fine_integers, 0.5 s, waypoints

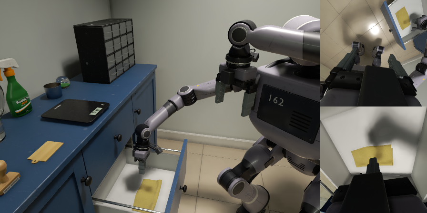R 560 -385 450, 16 14 -98, -69 -69 -21, 0. L 403 -33 918, 0 0 -100, 0 -100 0, 94. Camera 885 365 1210, -45 -77 -45, -86 51 -2
55986,-38547,44975,-27179,11367,-1381,0,40255,-3281,91840,31414,1,-11,9400

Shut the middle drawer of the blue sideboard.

42383,-27286,55432,-29591,12337,-4368,0,40234,-3261,91861,31407,5,-4,9400
